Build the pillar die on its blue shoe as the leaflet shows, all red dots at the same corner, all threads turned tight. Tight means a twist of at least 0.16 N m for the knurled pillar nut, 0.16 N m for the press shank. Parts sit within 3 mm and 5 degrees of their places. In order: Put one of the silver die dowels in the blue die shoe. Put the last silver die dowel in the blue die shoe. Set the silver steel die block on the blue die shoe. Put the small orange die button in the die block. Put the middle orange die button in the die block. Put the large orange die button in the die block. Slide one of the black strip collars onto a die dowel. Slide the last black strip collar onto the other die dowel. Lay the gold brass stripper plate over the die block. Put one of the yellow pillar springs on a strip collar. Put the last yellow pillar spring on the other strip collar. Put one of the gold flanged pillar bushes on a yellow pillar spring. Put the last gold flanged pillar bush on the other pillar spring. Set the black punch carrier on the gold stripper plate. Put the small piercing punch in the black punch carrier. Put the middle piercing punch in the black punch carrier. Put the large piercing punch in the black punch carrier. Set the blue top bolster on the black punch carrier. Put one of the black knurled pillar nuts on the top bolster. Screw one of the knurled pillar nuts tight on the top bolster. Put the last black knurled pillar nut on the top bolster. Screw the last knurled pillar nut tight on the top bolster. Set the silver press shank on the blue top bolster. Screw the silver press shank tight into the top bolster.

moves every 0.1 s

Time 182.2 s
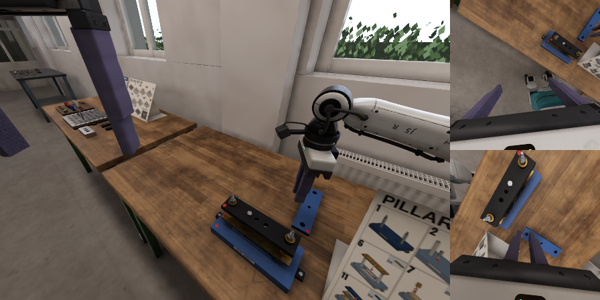C533 R555593332500600500521500598021e611537284 L453528292500600500600500503128e397482248

R563500504
R563501499500500499503
R562501493
R561501488
R560501482
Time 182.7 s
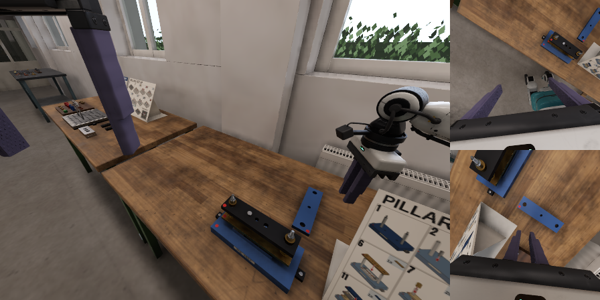C533 R586593331500600500521500598022e626539266 L453528292500600500600500503128e397482248

R559500477
R556500472
R554501468
R552501466
R551501465
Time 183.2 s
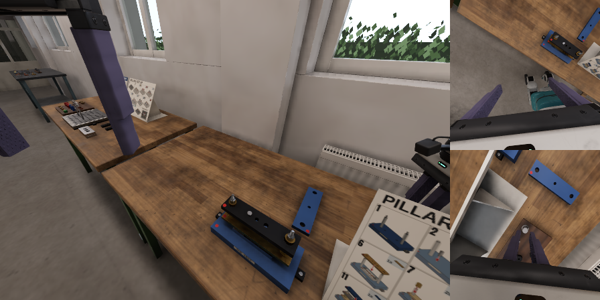C533 R620594315500600500521500598024e636540243 L453528292500600500600500503128e397482248

R548504467
R544509471
R534516478
R522522485
R511523492
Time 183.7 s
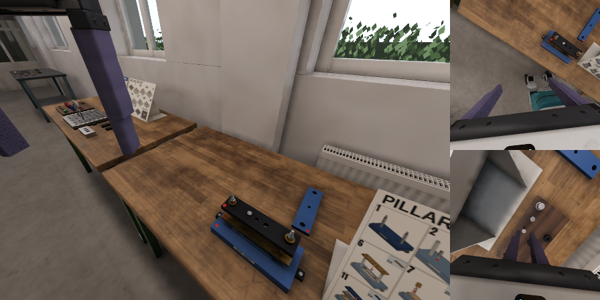C533 R640600301500600500521500598024e638541227 L453528292500600500600500503128e396482248

R504521497
R501515500
R500509500
hold
hold
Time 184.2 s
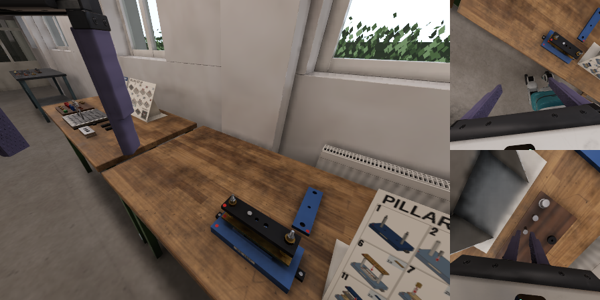C533 R641607300500600499521500598024e638541225 L453528292500600500600500503128e397482248

hold
R499508501
R499516501
R499519501
R500516501501500501476
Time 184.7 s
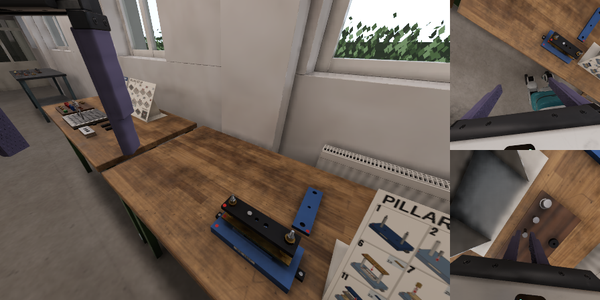C533 R641614301500600500521500598024e638541226 L453528292500600500600500503128e397482248

R500509500
R500503500500500500500
R500500500
R500499500
R500491500
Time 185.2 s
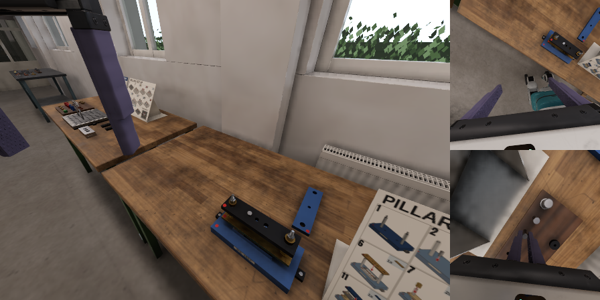C533 R641615300500600500521500598014e638541226 L453528292500600500600500503128e397482248

R500481500
R498472501
R495466504500501500500
R487466509
R478469515500502500500
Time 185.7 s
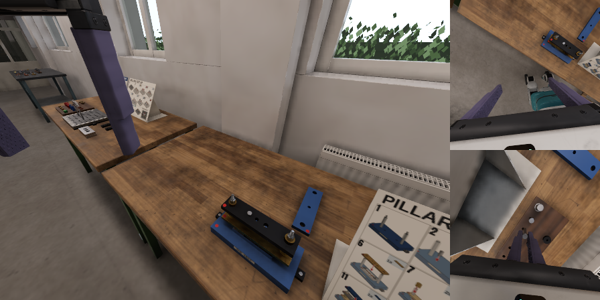C533 R637598303500600500522500597014e638540228 L453528292500600500600500503128e397482248

R466476522500504500500
R456483529500505500500
R450489533499505500500e493495542 Le499500500
R448492535500505500500
R446492534501505500500
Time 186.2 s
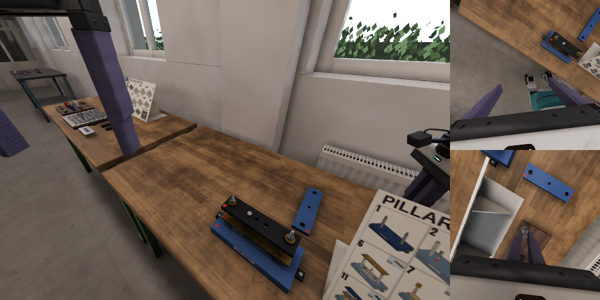C533 R612591320501600500531500595014e634539247 L453528292500600500600500503128e397482248

R444494530500505501500
R442493526500506501500
R440493521501506501500
R437493513501506500500e478492535
R436492507500506500500e476489533
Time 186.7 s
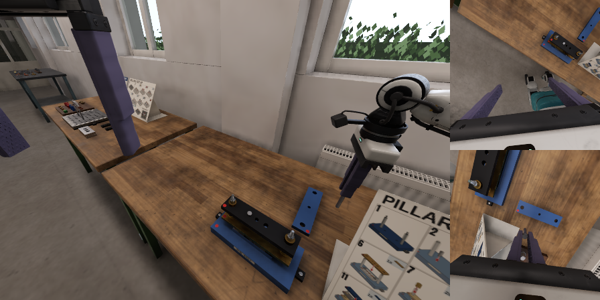C533 R579587331501600500542500591014e623536270 L453528292500600500600500503128e396482248

R437492501500505501500
R437493495500505501500
R437493490500506501500
R438492486500506501500
R439493484500505501500
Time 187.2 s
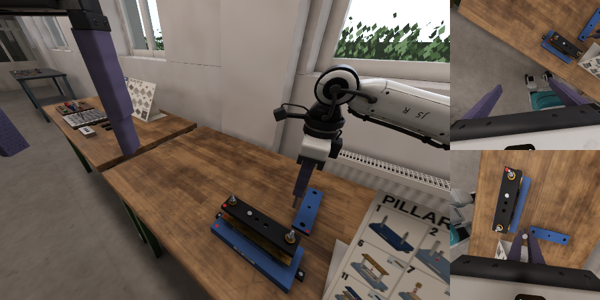C533 R548583327500600500550500587014e608532286 L453528292500600500600500503128e397482248

R441493484500505500500
R448494486500505500500
R458496489500504501500
R472500492
R485503496500501501500
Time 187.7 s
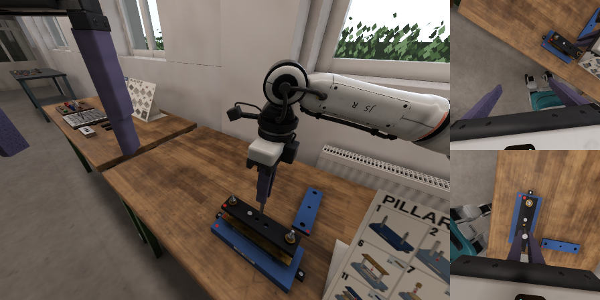C533 R523581320500600500556500583014e592529295 L453528292500600500600500503128e397482248

R494506499
R498507500
R500505500
R501503500
hold
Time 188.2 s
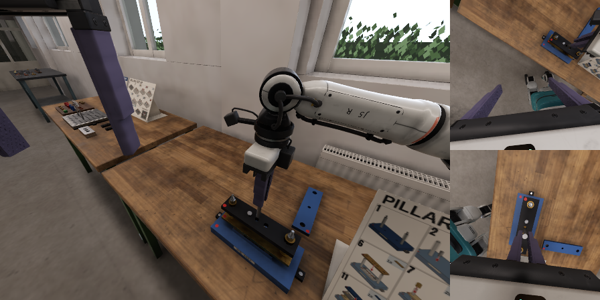C533 R521584319500600500557500582014e591530296 L453528292500600500600500503128e397482248

hold
hold
R499505500
R499509501e500500500
R499509501
R500507500
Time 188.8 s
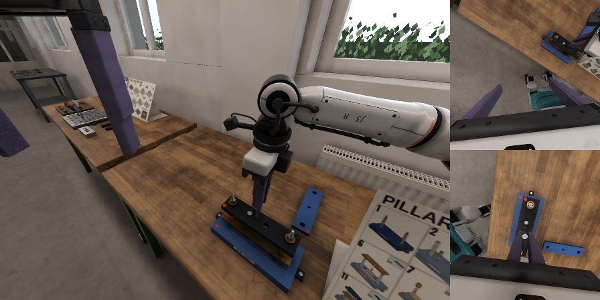C533 R521586320500600500557500582014e591531296 L453528292500600500600500503128e396482248

R500506500
R500505500
R500503500
hold
hold
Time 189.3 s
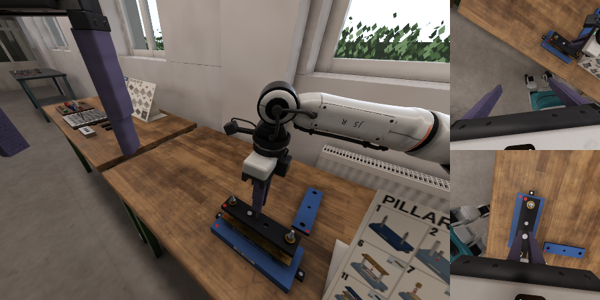C533 R521589320500600500557500582014e591532296 L453528292500600500600500503128e397482248

R500510500
R500521500
R500526500
R500525500
R500519500
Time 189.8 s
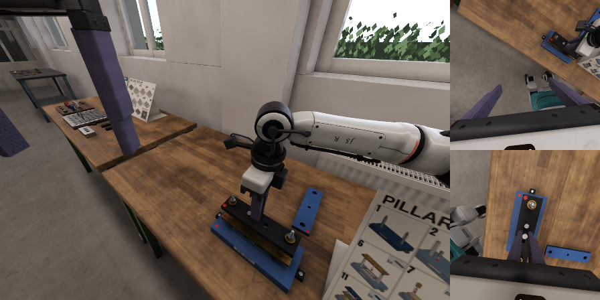C533 R521598320500600500557500582014e592537296 L453528292500600500600500503128e396482248

R500513500500500500510
R500506500500500500509
hold
hold
R501498500
